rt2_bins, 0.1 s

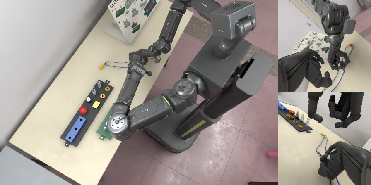R 395 70 44, -4 27 -96, 91 40 8, 7, tips 15 25 91, 16 51 92, 6 38 53, -9 37 47, -18 35 43. L 396 112 138, 22 -12 -97, -51 83 -22, 16, tips 14 -19 90, 14 -60 92, 6 -36 62, -8 -34 55, -18 -33 50. Base. Camera 80 643 1292, 15 -32 -94, -79 -60 8

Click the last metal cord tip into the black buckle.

0 126 127 121 111 123 133 255 128 128 128 128 128 128 128 128 128 128 128 128 128 128 128 127 131 129 124 140 134 202 128 128 128 128 128 128 128 128 128 128 128 128 128 128 128 128 128 128
